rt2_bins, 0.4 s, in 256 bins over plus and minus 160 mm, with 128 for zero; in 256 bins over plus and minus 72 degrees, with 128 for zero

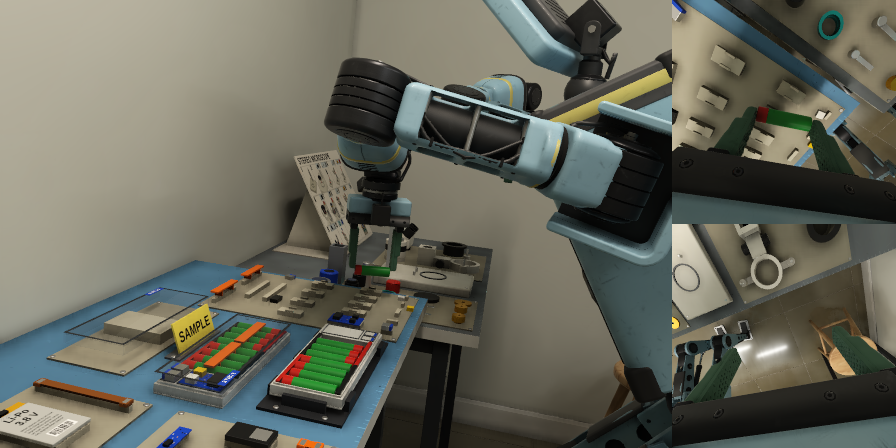R 305 -546 204, 0 0 -100, 0 -100 0, 110. L 446 83 67, 0 0 -100, -89 -46 0, 64. Base. Camera 81 1152 341, 38 -91 -18, -91 -40 9

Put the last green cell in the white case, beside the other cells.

0 128 128 128 128 128 128 0 115 185 136 127 127 198 118 128 128 128
